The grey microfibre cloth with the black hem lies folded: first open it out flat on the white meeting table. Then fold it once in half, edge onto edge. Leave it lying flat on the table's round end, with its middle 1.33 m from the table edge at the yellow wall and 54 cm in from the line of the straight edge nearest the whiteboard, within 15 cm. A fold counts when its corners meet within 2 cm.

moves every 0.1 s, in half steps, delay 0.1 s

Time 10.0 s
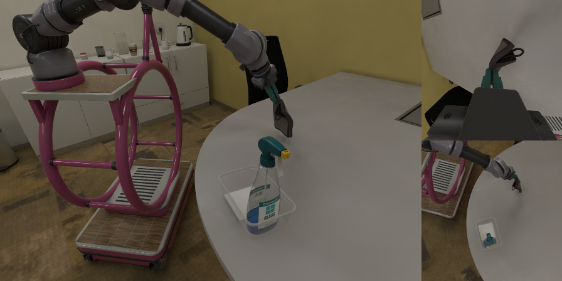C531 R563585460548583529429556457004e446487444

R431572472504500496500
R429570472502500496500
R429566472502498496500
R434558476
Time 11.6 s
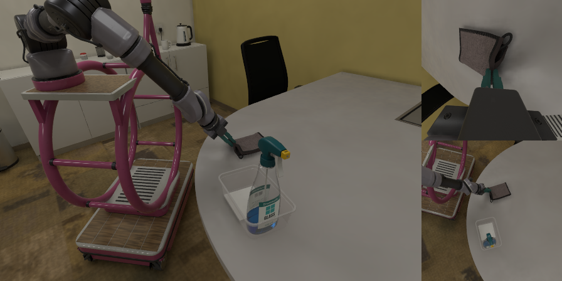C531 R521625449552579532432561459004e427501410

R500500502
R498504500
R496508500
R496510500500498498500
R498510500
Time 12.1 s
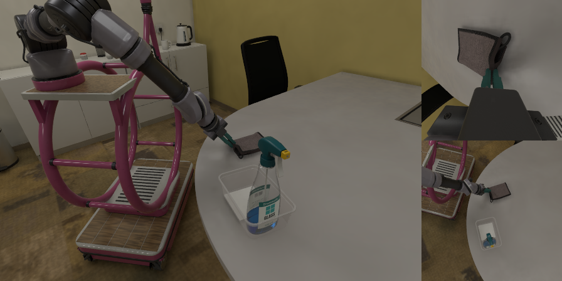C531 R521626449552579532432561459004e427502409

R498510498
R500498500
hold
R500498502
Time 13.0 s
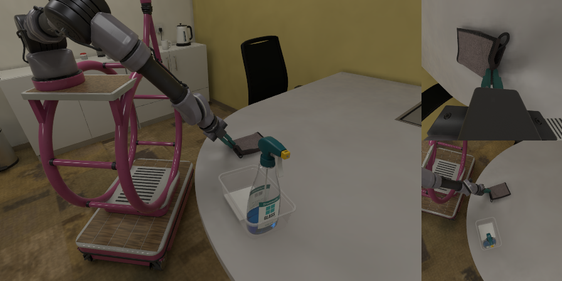C531 R521626449552579532433562458004e427503409

R500486500
hold
hold
hold
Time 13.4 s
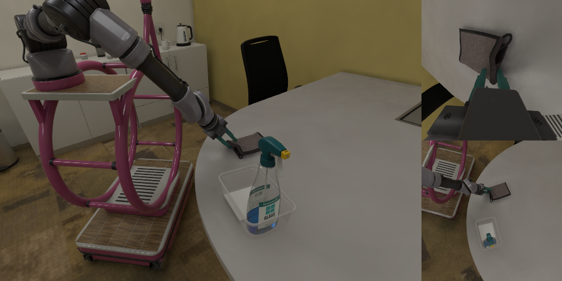C531 R521625449552579532433561458024e426501409

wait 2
R485484493
R475470486
R476468482494488503500
R493476489486472503500
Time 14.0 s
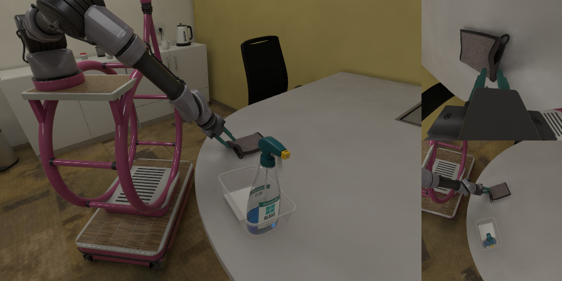C531 R518622447552579532433562458024e424498407

R513488493476452506500
R530498495470438507500
R538504497468432507500
R537504493467430509500
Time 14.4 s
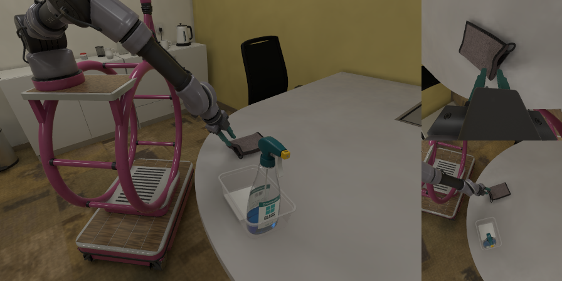C531 R519619445542584534445553436024e430494415

R537504493467432509500
R540502494466432507500
R537502491466432507500
R537502493464430507500
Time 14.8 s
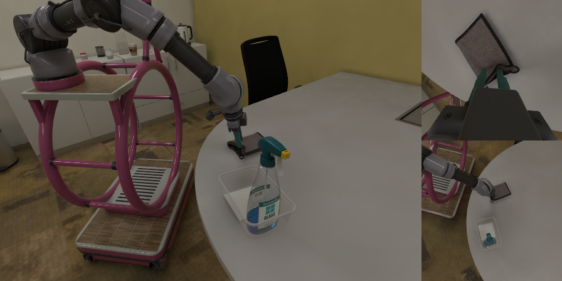C531 R527621443520594529483533407024e441499428

R539502490466432507500
R539502490466434507500
R533500491472446506500
R524498496480460504500
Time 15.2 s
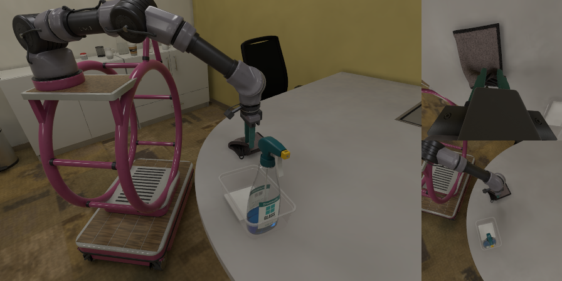C531 R537621441503600509535508407024e451510444

R512498495488478501500
hold
hold
hold
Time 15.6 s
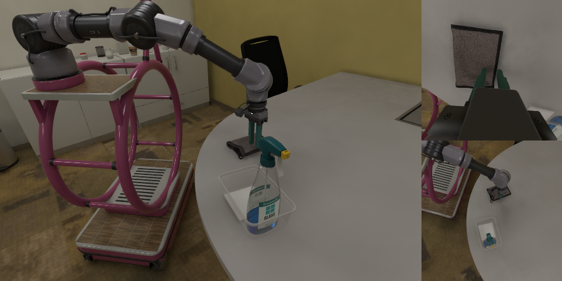C531 R540622440500600500552500415024e454515450

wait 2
R512502501500504500500
R524508502500506500500
R522514502500506500500
R514514499500504500500
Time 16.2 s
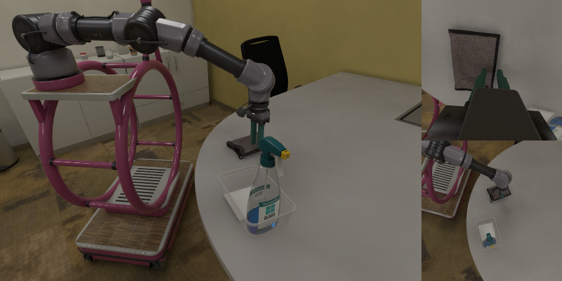C531 R543623440500600500550500414024e455520453

R506516501
R500516502500502500500
R498508500
hold
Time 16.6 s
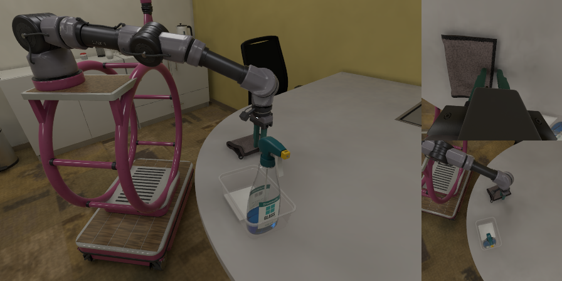C531 R545626440500600500549500413024e455530456

hold
R498498502500500500476
hold
hold
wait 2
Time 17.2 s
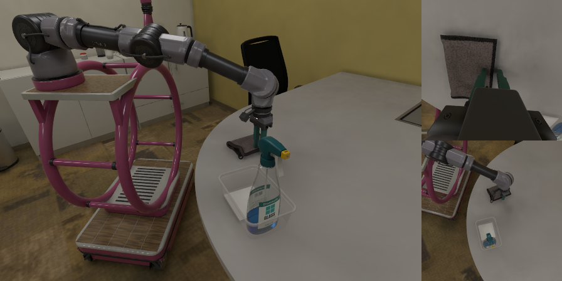C531 R545627440500600500548500412022e455530456

hold
hold
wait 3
R498500500
hold
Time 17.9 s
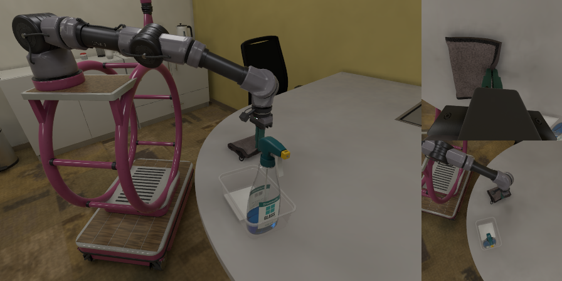C531 R545627440500600500548500412002e455530456

hold
R498498500
hold
R498494502
R493476509
R488454519498498498500
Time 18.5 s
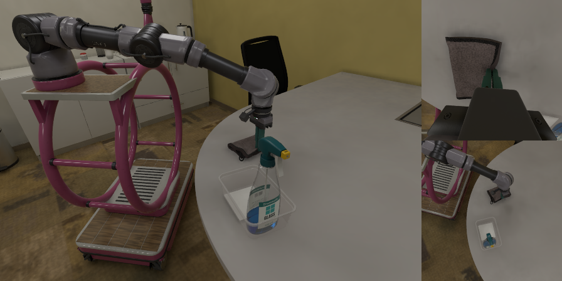C531 R545626440500600500548501412002e455530456

R483430530
R477422540
R470424551
R465436561
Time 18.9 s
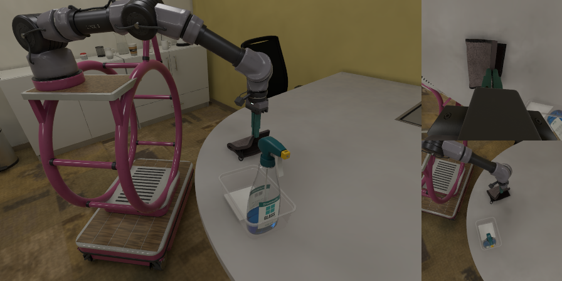C531 R541613447501600499549499413002e454508453

R460450570
R457466576
R455486578
R455502580
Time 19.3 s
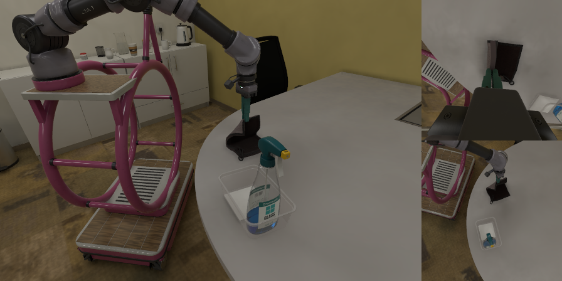C531 R533604461501600499549499413002e451489456

R457522576
R458538572
R463552560
R472556549
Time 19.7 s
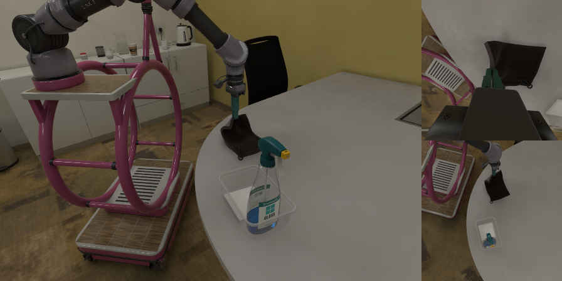C531 R525609475500600499549499413002e451483462

R481550532
R488538521
R493532511
R495530509
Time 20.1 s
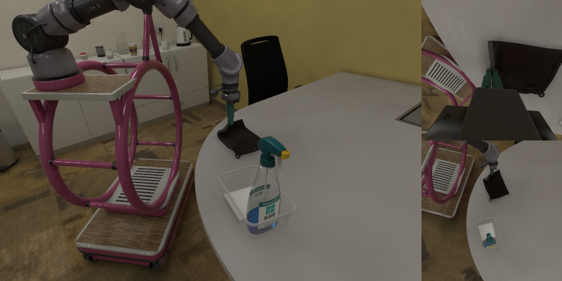C531 R521619482500600500549499413002e453488466

R495530507
R495528507500500500522
R498516504
hold
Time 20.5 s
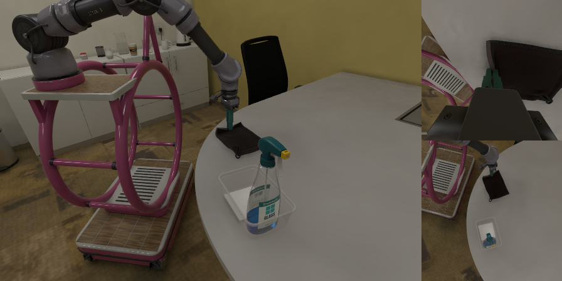C531 R520627484500600500549500413002e455492467

R498498502
hold
hold
hold
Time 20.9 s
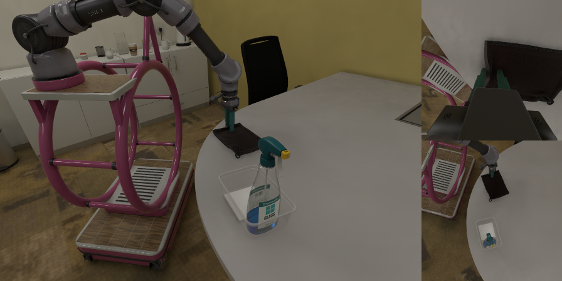C531 R520627484500600500549500413024e455493467

hold
R496482504
R495468510
R493464517
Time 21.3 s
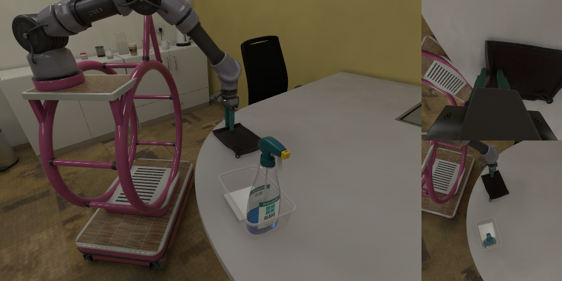C531 R520625484500600500549500413024e455492468

R489470517
R493482511
R496492504
hold
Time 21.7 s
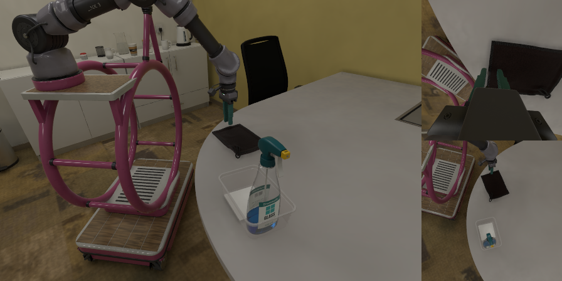C531 R519620487500600500549500413024e453487469

hold
R486510499502502500500
R474522500502506500500
R474526498
R480524502500504500500e501512494
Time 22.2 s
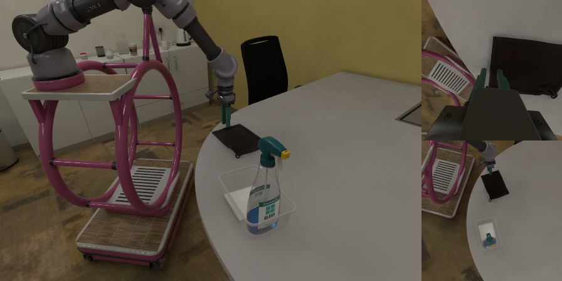C531 R516623487500600501547500412024e453487468

R490522501
R494520501
hold
R498504500
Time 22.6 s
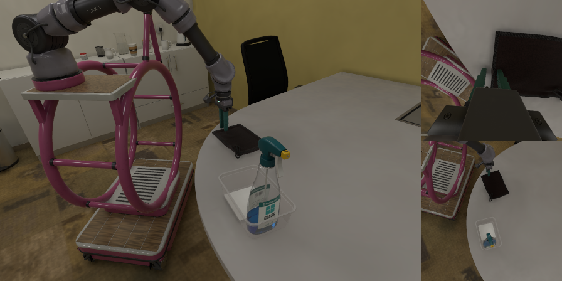C531 R514628487500600501545501411024e454490467

R498502502500500500476
hold
hold
R498502500
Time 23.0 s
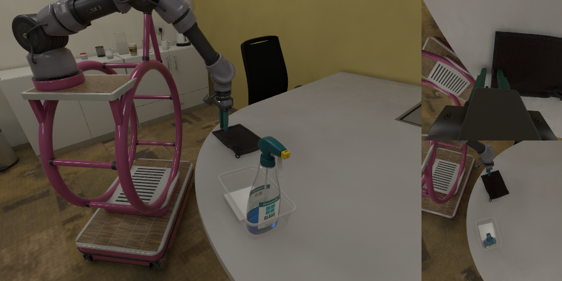C531 R514628487500600500545500411013e454490468

hold
hold
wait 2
R500480496498496500500
R503454490498492500500
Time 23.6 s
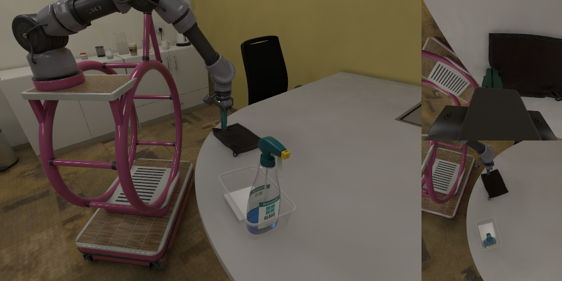C531 R514628487500600501546501411002e454490467

R512432479498492500500
R519424466
R526430454500498502500
R531438445
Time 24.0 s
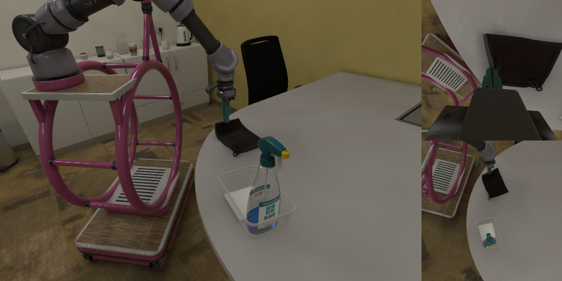C531 R517614481500600499549499413002e451482465

R536456435
R542472430
R543494424
R542512426
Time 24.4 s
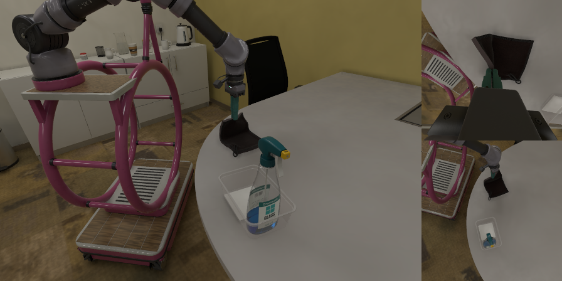C531 R525606467499600500550500413002e449482458

R540532430
R535544441
R528550451
R519548466
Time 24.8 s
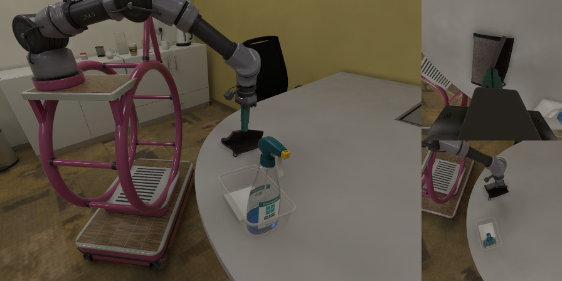C531 R532613454499600500550501413002e452496452

R512542479
R507534485
R505528490
R503526494500500498522
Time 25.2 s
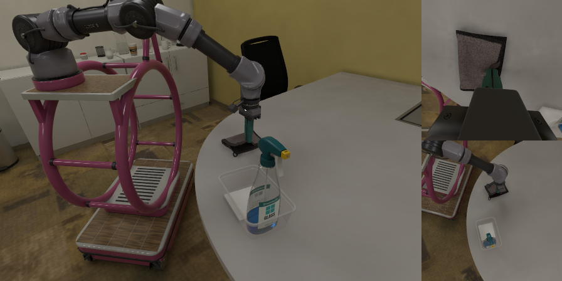C531 R536622448499600500550500413002e453507452

R502514496
R500504500
hold
hold
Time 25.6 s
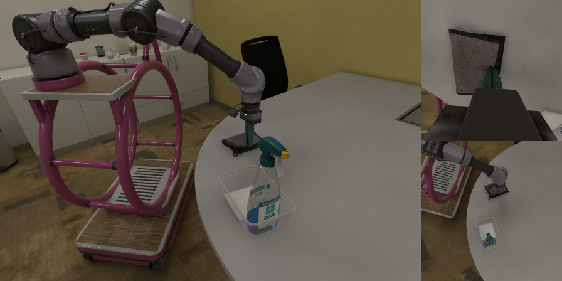C531 R536626447500600500550500413002e454511451

hold
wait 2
R498480500
R496466504500498500520
R492464523504492496500
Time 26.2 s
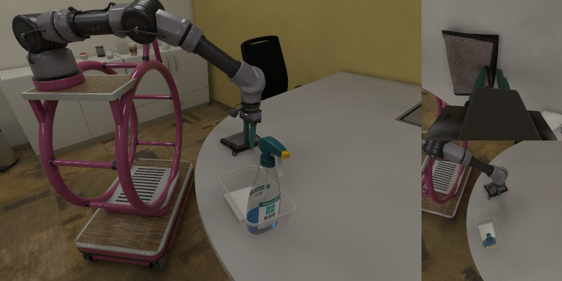C531 R536625447500600500550500413024e454510451

R484476542507486491500
R482482546507486489500
R485490537505488491500
R490496523
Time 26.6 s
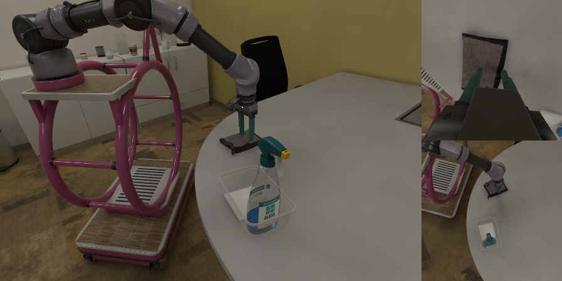C531 R534619454505600504556500417044e452500449

R495498510502498498500
hold
hold
R505502486496508504480
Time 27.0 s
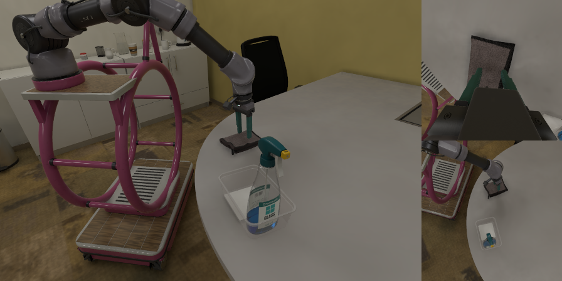C531 R533619457507600505559500419044e451498448

R508508473493516509500
R507510471493520511500
R508508473493518509500
R505504486
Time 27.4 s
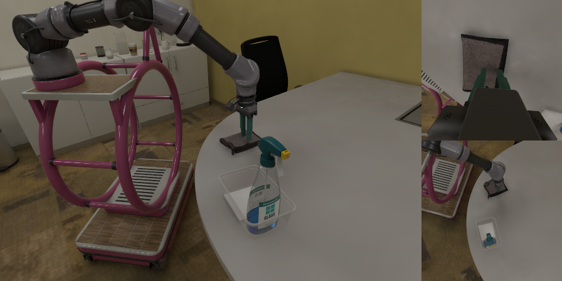C531 R535621452502600502551500414024e453502451

R500500496
hold
hold
hold
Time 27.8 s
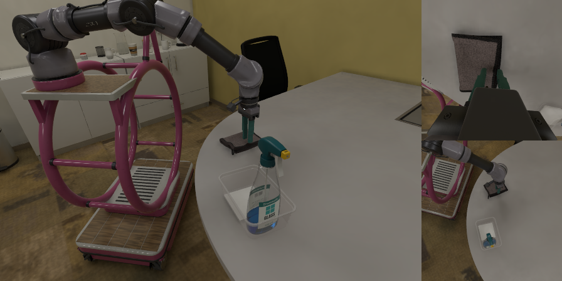C531 R535622450500600500547500412024e453505452

hold
R495506492500504500500
R492516483
R493522485500504500500
R495520494
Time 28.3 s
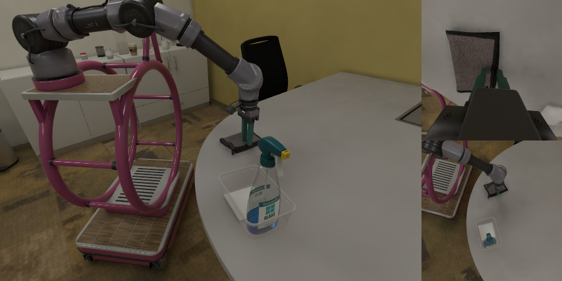C531 R534624447500600500546500411024e453506451

R500512500500500500500
R500502502
hold
R498498502500500500476
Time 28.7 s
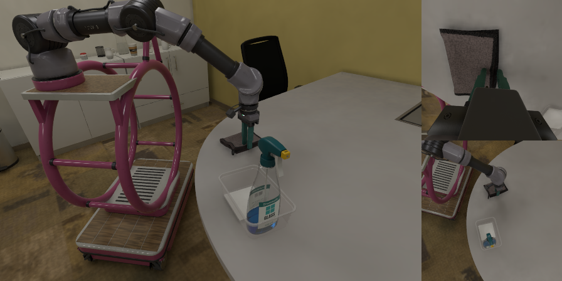C531 R534627447500600500545500411024e453509451

hold
hold
hold
hold
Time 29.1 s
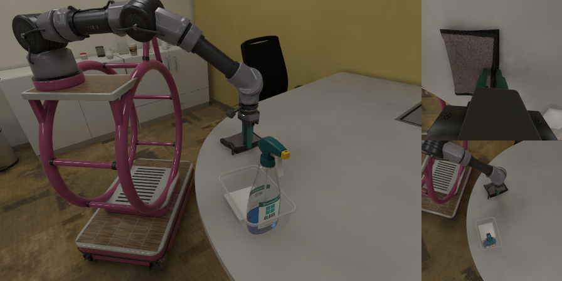C531 R534627447500600500545500411004e454509451

hold
hold
hold
R493478509
R488456519
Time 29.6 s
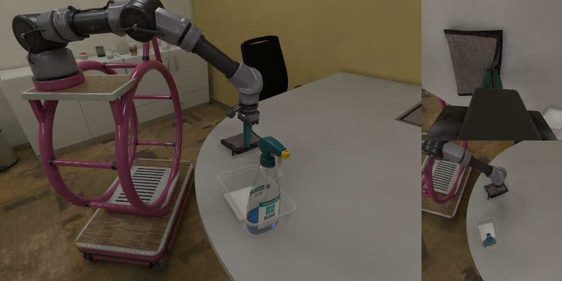C531 R534627447500600500545500411002e454509451

R485436531
R480434542
R475434554
R473442559500500500500
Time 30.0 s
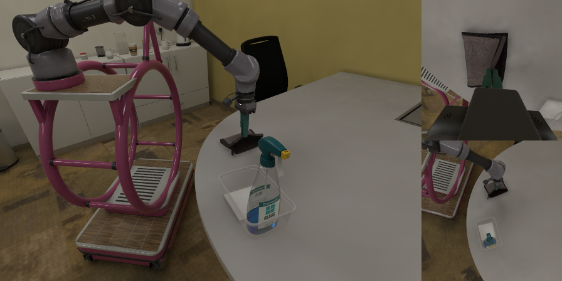C531 R532616453500600500545500411002e452496452

R479458552
R487476535
R506500499
R527522461
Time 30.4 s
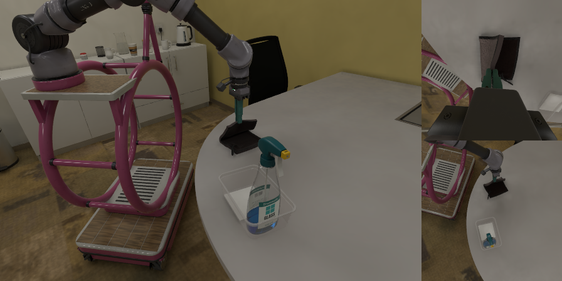C531 R527607463500600500546500411002e450485456

R533540441
R531546443
R522542456
R515536469
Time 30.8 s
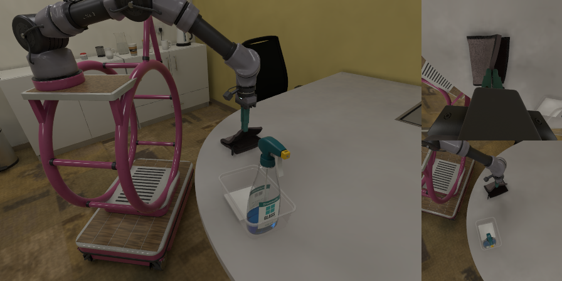C531 R533614453499600500545500411002e452497453

R508528481
R507526487
R505526490
R503524492500500500522
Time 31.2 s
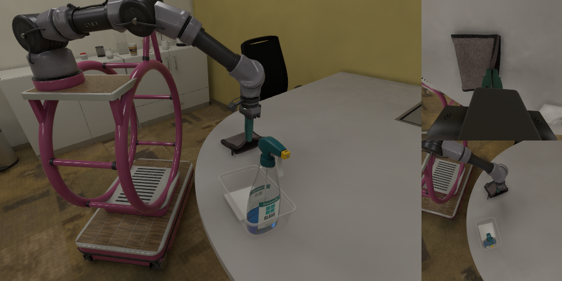C531 R536621448500600500545500411002e454506452

R502514496
R500504500
hold
hold
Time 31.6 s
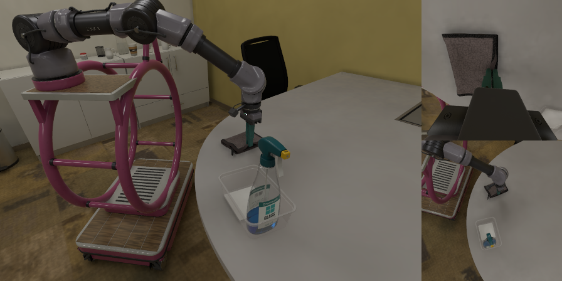C531 R537625447500600500545500411002e454511452

hold
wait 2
R498480502
R495466507500498498520
R484466524503490494500
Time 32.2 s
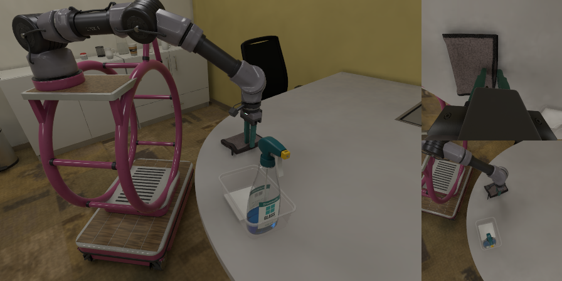C531 R537624447500600500545500411024e454510452

R472480543505484490500
R470486545505482490500
R475490536505486491500
R486496519
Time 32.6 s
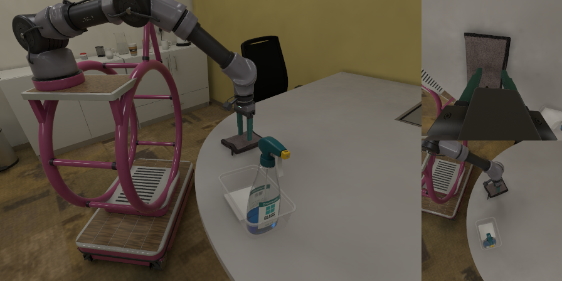C531 R532619454506600503554499416044e451497449

R495498509502498498500
R498498504
hold
R498500502
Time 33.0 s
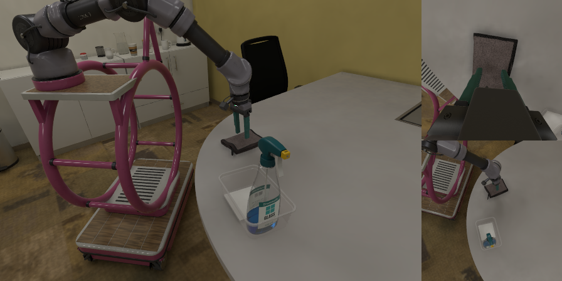C531 R531619456508600505556499417044e450495448

R498514502500498502500
R498530504500494502500
R498536504
R502528500500502500500
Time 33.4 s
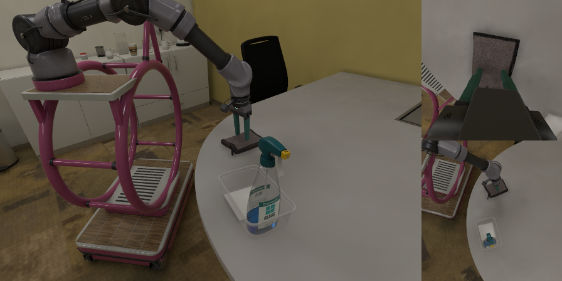C531 R531622456507600505558500418044e451498448

R509516487500518500500
R522504472500534498500
R530498459500548498500
R534498453502556496500
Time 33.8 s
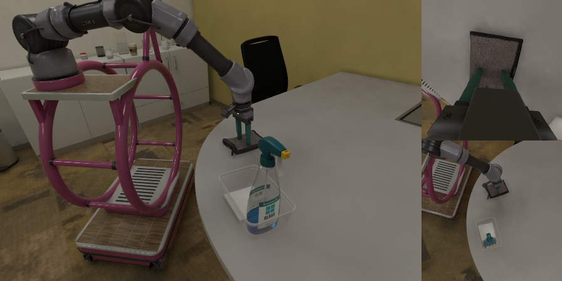C531 R533627454507600505548500412044e452503449

R533498447501562494500
R531498445501562494500
R531498445499560492500
R531496443497560490500
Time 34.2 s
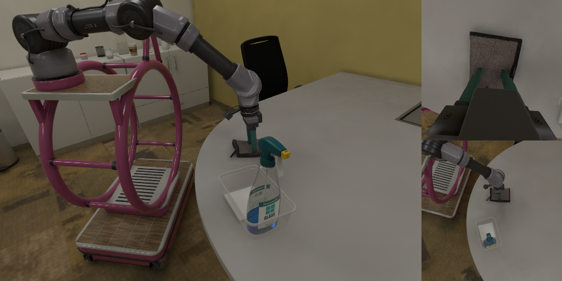C531 R539627444511599502513501401044e453508449

R527498443497560488500
R525496442495560486500
R523496440493558487500e502516504
R520496436493558485500e503520506
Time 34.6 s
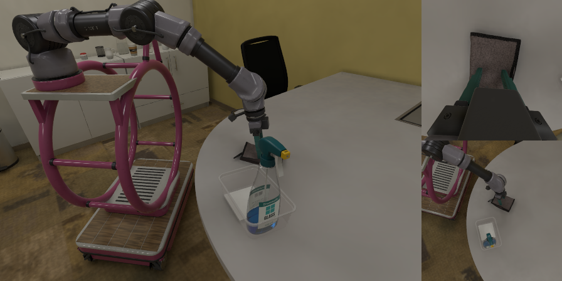C531 R546626430518598493464500407044e454512451

R521498424488554481500
R525496417482548478500
R528496413476536476500
R528496411471522472500
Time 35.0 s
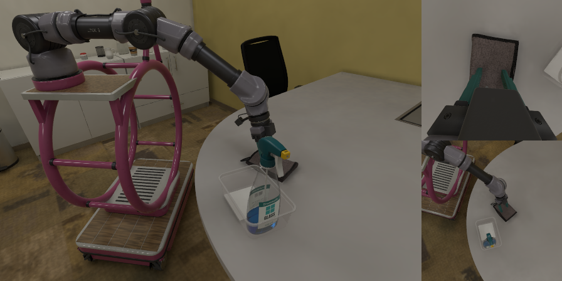C531 R551626417524595479434500425044e454517453

R528496409469510471500
R526496413467504471500
R522494428470500475500
R518496450476500480500
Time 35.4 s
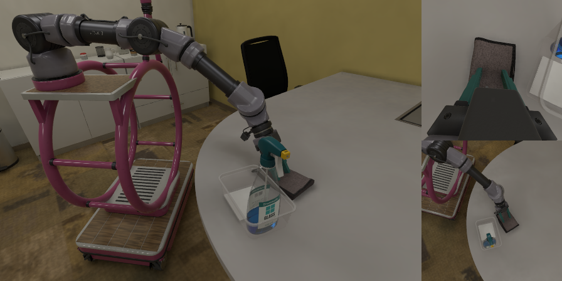C531 R557626396539580455424500435044e455524456

R509496471487500489500
hold
R498496500498500498500
hold
